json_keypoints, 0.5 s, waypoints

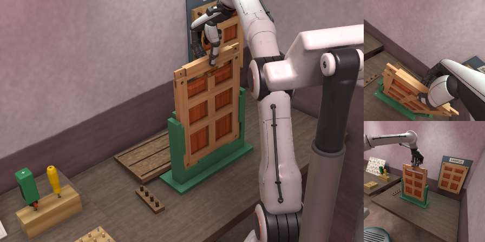R 527 -428 471, -10 4 -99, 97 -21 -10, 18, tips 23 47 178, 31 87 177, 6 86 174, -14 57 94, -31 55 85. Base. Camera -205 745 1133, 49 -67 -55, -83 -56 -5
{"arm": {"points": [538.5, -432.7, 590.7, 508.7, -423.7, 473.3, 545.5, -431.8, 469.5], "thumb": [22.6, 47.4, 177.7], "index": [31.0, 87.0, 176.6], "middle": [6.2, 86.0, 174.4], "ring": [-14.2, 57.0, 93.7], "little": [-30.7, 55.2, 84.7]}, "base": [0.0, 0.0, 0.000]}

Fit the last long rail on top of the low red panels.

{"arm": {"points": [536.7, -432.8, 586.9, 513.6, -425.1, 468.8, 535.9, -430.0, 466.4], "thumb": [24.1, 69.7, 170.8], "index": [30.0, 76.8, 173.4], "middle": [6.4, 77.6, 171.0], "ring": [-14.3, 57.0, 93.7], "little": [-30.3, 55.2, 84.8]}}
